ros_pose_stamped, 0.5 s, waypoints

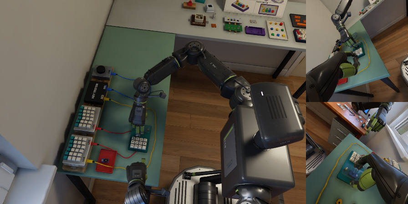R 456 -171 42, -2 3 -100, 3 100 3, 42, tips 16 17 124, 24 74 126, 7 74 125, -10 40 64, -22 40 58. L 424 78 89, 2 -15 -99, -16 98 -15, 0, tips 33 -78 94, 29 -110 121, 6 -40 64, -10 -38 59, -22 -38 55. Base. Camera 379 390 1140, 3 -55 -84, -99 -12 4
right_pose: {position: {x: 0.4565, y: -0.1715, z: 0.0422}, orientation: {x: -0.015, y: -1.000, z: -0.013, w: 0.009}}
right_gripper: {position: 0.0416}
right_thumb: {thumb_x: 0.0158, thumb_y: 0.0174, thumb_z: 0.1241}
right_index: {index_x: 0.0241, index_y: 0.0742, index_z: 0.1259}
right_middle: {middle_x: 0.0067, middle_y: 0.0739, middle_z: 0.1253}
right_ring: {ring_x: -0.0103, ring_y: 0.0403, ring_z: 0.0643}
right_little: {little_x: -0.0216, little_y: 0.0398, little_z: 0.0579}
left_pose: {position: {x: 0.4237, y: 0.0776, z: 0.0889}, orientation: {x: -0.081, y: 0.994, z: -0.075, w: 0.004}}
left_gripper: {position: 0.0000}
left_thumb: {thumb_x: 0.0331, thumb_y: -0.0781, thumb_z: 0.0944}
left_index: {index_x: 0.0287, index_y: -0.1098, index_z: 0.1211}
left_middle: {middle_x: 0.0057, middle_y: -0.0401, middle_z: 0.0644}
left_ring: {ring_x: -0.0101, ring_y: -0.0377, ring_z: 0.0586}
left_little: {little_x: -0.0222, little_y: -0.0378, little_z: 0.0545}
base: {forward: 0.0000, left: 0.0000, turn_left: 0.000}

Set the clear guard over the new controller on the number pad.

right_pose: {position: {x: 0.4565, y: -0.1715, z: 0.0402}, orientation: {x: -0.014, y: -1.000, z: -0.013, w: 0.009}}
right_gripper: {position: 0.0531}
right_thumb: {thumb_x: 0.0158, thumb_y: 0.0115, thumb_z: 0.1242}
right_index: {index_x: 0.0242, index_y: 0.0812, index_z: 0.1260}
right_middle: {middle_x: 0.0067, middle_y: 0.0805, middle_z: 0.1253}
right_ring: {ring_x: -0.0103, ring_y: 0.0403, ring_z: 0.0649}
right_little: {little_x: -0.0212, little_y: 0.0399, little_z: 0.0579}
left_pose: {position: {x: 0.4233, y: 0.0772, z: 0.0880}, orientation: {x: -0.075, y: 0.994, z: -0.074, w: 0.005}}
left_thumb: {thumb_x: 0.0330, thumb_y: -0.0789, thumb_z: 0.0945}
left_index: {index_x: 0.0288, index_y: -0.1099, index_z: 0.1211}
left_ring: {ring_x: -0.0102, ring_y: -0.0376, ring_z: 0.0589}
left_little: {little_x: -0.0220, little_y: -0.0379, little_z: 0.0544}
base: {forward: 0.0002, left: -0.0002, turn_left: 0.000}
